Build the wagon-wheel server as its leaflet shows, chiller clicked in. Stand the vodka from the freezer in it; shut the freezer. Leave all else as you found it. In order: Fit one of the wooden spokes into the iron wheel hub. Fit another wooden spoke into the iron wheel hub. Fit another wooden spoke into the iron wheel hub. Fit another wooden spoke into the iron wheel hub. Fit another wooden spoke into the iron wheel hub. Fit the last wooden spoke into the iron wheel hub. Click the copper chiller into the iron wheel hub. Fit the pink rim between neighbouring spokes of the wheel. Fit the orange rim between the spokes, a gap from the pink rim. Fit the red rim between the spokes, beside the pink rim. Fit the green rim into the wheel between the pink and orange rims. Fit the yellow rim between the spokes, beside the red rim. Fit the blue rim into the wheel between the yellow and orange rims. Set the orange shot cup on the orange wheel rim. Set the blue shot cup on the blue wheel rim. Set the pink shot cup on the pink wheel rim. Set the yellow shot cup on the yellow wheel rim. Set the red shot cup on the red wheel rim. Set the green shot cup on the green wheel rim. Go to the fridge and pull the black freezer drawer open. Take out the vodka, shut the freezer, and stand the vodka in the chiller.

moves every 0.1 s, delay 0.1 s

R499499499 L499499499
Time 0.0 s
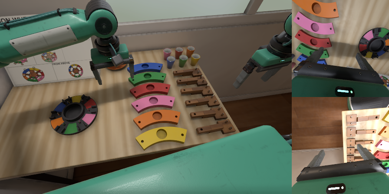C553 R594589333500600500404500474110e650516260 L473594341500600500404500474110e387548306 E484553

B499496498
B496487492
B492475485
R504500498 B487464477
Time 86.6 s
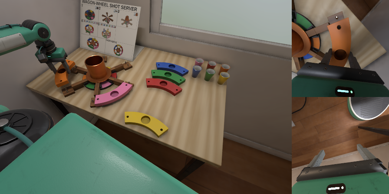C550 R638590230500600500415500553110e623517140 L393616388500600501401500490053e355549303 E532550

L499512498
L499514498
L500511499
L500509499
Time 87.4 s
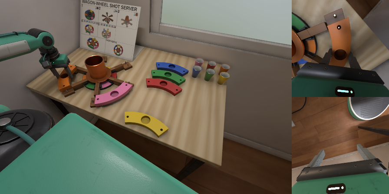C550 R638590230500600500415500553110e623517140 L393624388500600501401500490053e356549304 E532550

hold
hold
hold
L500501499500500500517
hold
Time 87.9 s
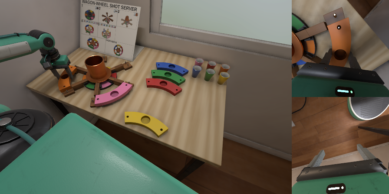C550 R638590231500600500415500553110e623517140 L393625388500600501401500489054e356549304 E532550

hold
hold
L500492498
L500481498
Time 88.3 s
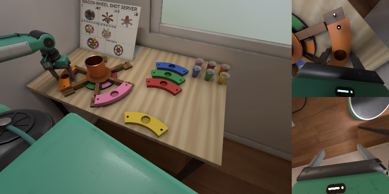C550 R638590230500600500415500553110e623517140 L393625388500600500401500490070e356549304 E532550

L504469496500499500500
L511460492500497500500e498501494
L523464484500494500500e498504495
L539480474500491500500
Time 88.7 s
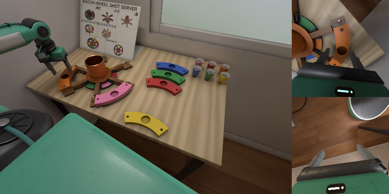C550 R638589230500600500415500553110e623517140 L396611386500600501401500486070e355548302 E532550

L550493468500489500500
L554497466500487500500
L555498469500487499500
L555502471499487499500
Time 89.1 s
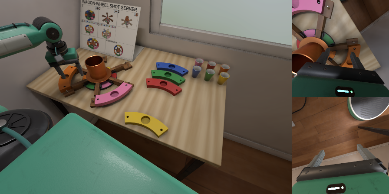C550 R638590231500600500415500553110e623517140 L417608372499600501405499469070e355549302 E532550

L556506474499487499500
L558508478499487499500
L560507482500486499500
L561507487500486499500
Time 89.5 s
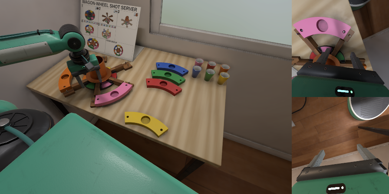C550 R638590231500600500415500553110e623517140 L442611362499600500413499451070e360552314 E532550

L561507492500486499500
L561507497500486499500
L561507502500486499500e548519552
L560507507500486500500e552514549
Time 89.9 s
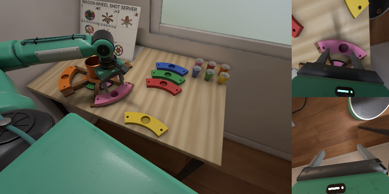C550 R638590230500600500415500553110e623517140 L469614359500600500425500434070e375560336 E532550

L559506512500486500500
L559506516500487499500
L558507519500487499500
L556506521500487499500
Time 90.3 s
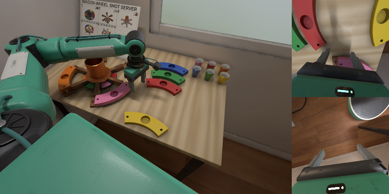C550 R638590230500600500415500553110e622517140 L498618366499600500442499419070e405567358 E532550

L554506522500488499500
L550505522501489499500
L540504519501491499500e541504511
L527502514500494499500e529500507
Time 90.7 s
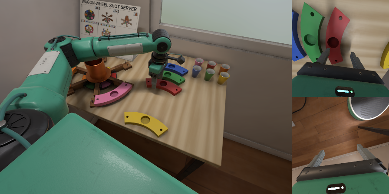C550 R638590230500600500415500553110e622517139 L518620373500600500455499411070e423571364 E532550

L515501508500497500500
L505500503
L500499501501500499500
hold
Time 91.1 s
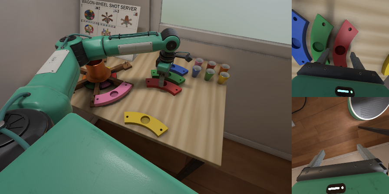C550 R638590230500600500415500553110e622517139 L524621376499600499459499409070e431571366 E532550

hold
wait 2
L497500500
hold
hold
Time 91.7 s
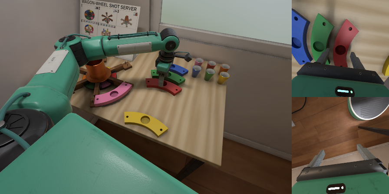C550 R638590230500600500415500553110e622517140 L524621377500600500459500409070e431571366 E532550

hold
L501507498500499500500
L501515497
L500518498
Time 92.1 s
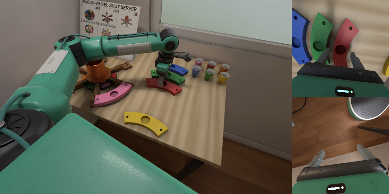C550 R638590230500600500415500553110e622517140 L524622376500600500459500409070e431571366 E532550

L499515499500500500460
L499509499500500500460
L499503500500500500460
L499500500500500500490
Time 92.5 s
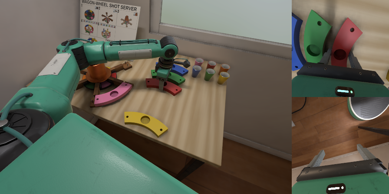C550 R638590230500600500415500553110e622517139 L524628376500600500460500409053e431574366 E532550

L499498500500500500490
L499490500500500500490
L496480501500502500500
L486474505500509500500
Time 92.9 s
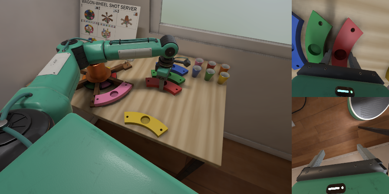C550 R638590230500600500415500553110e622517139 L524626376500600500459500409053e431574366 E532550

L474474511500517500500
L465481516500523500500e472485495
L459490518500527500500
L457495519500528500500
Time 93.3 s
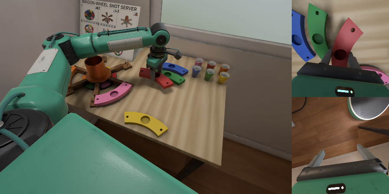C550 R638590230500600500415500553110e622517139 L512617382500600500436500423053e422568365 E532550

L458497520500528500500
L458497520500528500500
L459497519500528500500
L462497517501526500500
